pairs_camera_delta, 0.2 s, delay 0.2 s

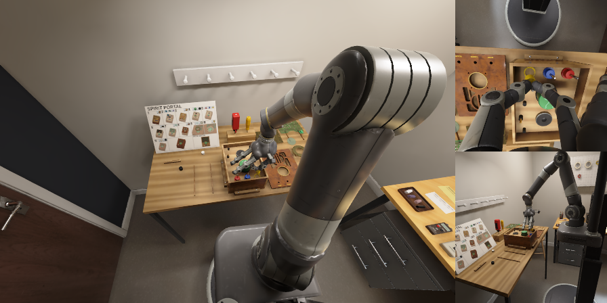R 153 77 788, -5 73 68, -99 6 -14, 0, tips 0 -11 175, 30 126 156, 0 11 178, -30 126 156. Base. Head -5 50. Camera 823, 0 -64 -77

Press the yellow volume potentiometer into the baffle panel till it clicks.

position x=+2 y=+19 z=+6 rotation rx=-0.4 ry=+0.1 rz=+0.0 thumb thumb_x=+0 thumb_y=+35 thumb_z=-23 index index_x=+0 index_y=+0 index_z=+0 middle middle_x=+0 middle_y=-54 middle_z=-43 ring ring_x=+0 ring_y=+1 ring_z=-1 | base forward=+0 left=+0 turn_left=+0.0 | head pan=-0.1 tilt=+0.0
